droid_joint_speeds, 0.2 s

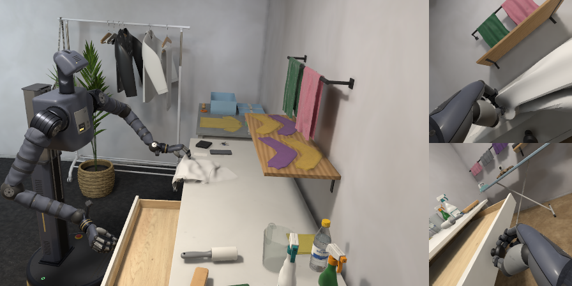R joints -27 22 -11 98 102 42 4, 423 -371 36, 93 15 -34, 16 -99 0, 24, tips 15 31 123, 22 69 125, 4 72 126, -13 65 122, -28 67 109. L joints 16 65 -56 89 -63 -42 138, 567 433 132, 71 12 -70, -69 -11 -72, 0, tips 16 -47 121, 21 -61 127, 5 -57 125, -13 -50 122, -28 -53 109. Torso joints 689. Base. Camera 1024 -1653 1042, -13 93 -35, 99 16 6

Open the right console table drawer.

[-0.19, 0.04, 0.03, 0.09, -0.12, 0.02, 0.15, 0.90, 0.000, 0.000, 0.000, 0.000, 0.000, 0.000, 0.000, 0.000, 0.000, 0.000, 0.000, 0.000, 0.000, 0.000, 0.000, -0.01, 0.01, 0.00, 0.01, 0.00, -0.01, 0.01, 1.00, 0.000, 0.000, 0.000, 0.000, 0.000, 0.000, 0.000, 0.000, 0.000, 0.000, 0.000, 0.000, 0.000, 0.000, 0.000, 0.000, 0.000, 0.000, 0.00]
